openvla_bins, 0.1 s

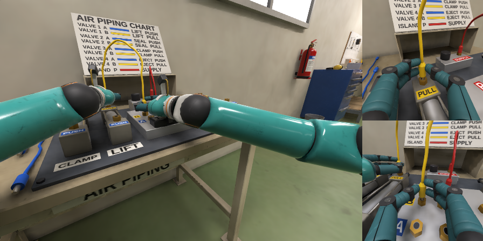R -120 -59 486, -65 -17 74, 75 -30 60, 8, tips 0 -14 144, 12 10 146, -12 12 147. L -263 -90 506, -26 -22 94, 96 1 27, 8, tips 0 12 144, 12 -12 146, -12 -13 147. Base. Head -25 20. Camera 193, 0 -94 -34

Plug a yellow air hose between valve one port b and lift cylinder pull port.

128 128 128 128 128 128 0 128 130 126 128 126 126 128 126 127 128 128 128 128 128 128 0 128 126 126 128 130 127 128 130 127 128 128 128 128 128
